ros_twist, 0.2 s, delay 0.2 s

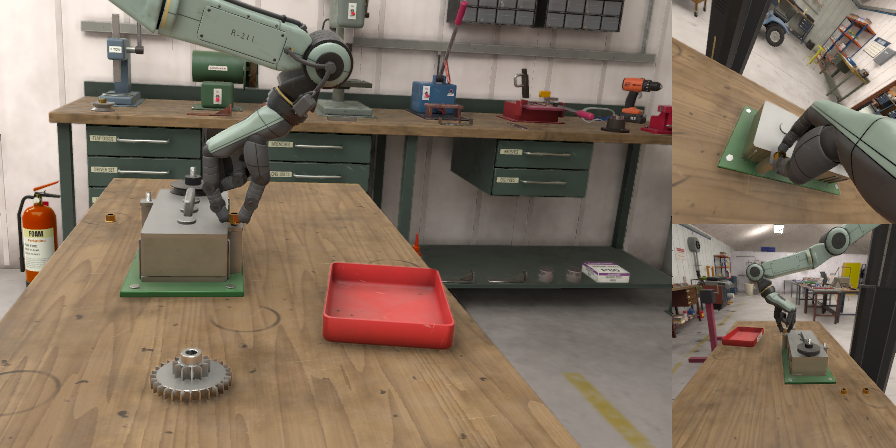R 315 -473 105, 0 0 -100, -5 100 0, 2, tips 19 42 148, 22 72 150, 8 54 75, -14 51 67. Base. Camera -639 -775 364, 95 15 -26, 17 -98 6

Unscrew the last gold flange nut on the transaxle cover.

twist: {linear: {x: 0.000, y: -0.002, z: 0.001}, angular: {x: 0.00, y: 0.00, z: -0.39}}
gripper: {position: 0.003}
thumb: {thumb_x: -0.005, thumb_y: -0.033, thumb_z: 0.006}
index: {index_x: -0.002, index_y: 0.034, index_z: 0.010}
middle: {middle_x: 0.000, middle_y: 0.000, middle_z: 0.000}
ring: {ring_x: 0.000, ring_y: 0.000, ring_z: 0.000}
cmd_vel: {linear: {x: 0.000, y: 0.000}, angular: {z: 0.00}}
